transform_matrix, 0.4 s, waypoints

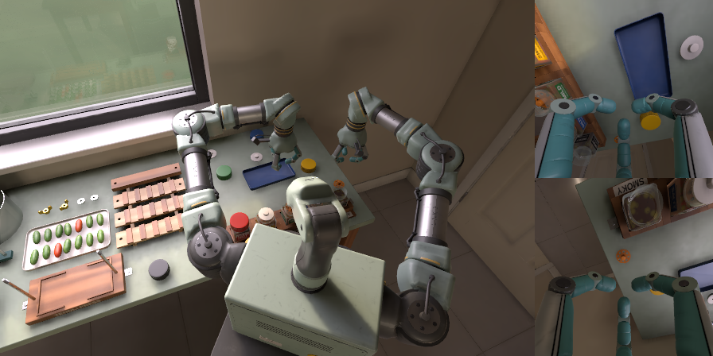R 584 -21 139, 0 0 -100, 16 99 0, 25, tips 0 -21 132, 18 10 132, -18 10 132. L 504 191 123, 0 0 -100, 59 81 0, 25, tips 0 20 133, 18 -10 133, -17 -10 132. Base. Camera -227 4 929, 62 20 -76, 32 -95 1
right matrix: -0.987 0.161 -0.001 0.584 0.161 0.987 0.002 -0.021 0.001 0.002 -1.000 0.139; gripper: 0.025; thumb: 0.000 -0.021 0.132; index: 0.018 0.010 0.132; middle: -0.018 0.010 0.132
left matrix: -0.806 0.591 -0.001 0.504 0.591 0.806 0.001 0.191 0.001 0.001 -1.000 0.123; gripper: 0.025; thumb: 0.000 0.020 0.133; index: 0.018 -0.010 0.133; middle: -0.017 -0.010 0.132
base: 0.000 0.000 0.000

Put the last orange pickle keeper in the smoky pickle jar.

right matrix: -0.993 -0.114 0.002 0.582 -0.114 0.993 0.000 -0.023 -0.002 0.000 -1.000 0.039; thumb: 0.000 -0.019 0.132; index: 0.017 0.010 0.132
left matrix: -0.806 0.592 -0.001 0.504 0.592 0.806 0.001 0.191 0.002 0.001 -1.000 0.123; gripper: 0.024; thumb: 0.000 0.020 0.132; index: 0.018 -0.011 0.133; middle: -0.017 -0.010 0.133
